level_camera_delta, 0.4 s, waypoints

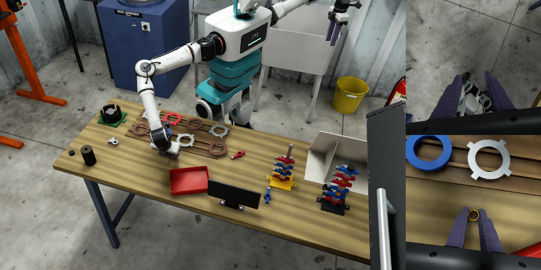R -145 1168 1044, 13 91 40, 95 1 -33, 20. L 686 848 1586, 0 100 0, 13 0 -99, 45. Base. Camera 1186, 0 70 71, 100 0 0

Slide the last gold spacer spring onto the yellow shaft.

R501499501500500500480 L500500500
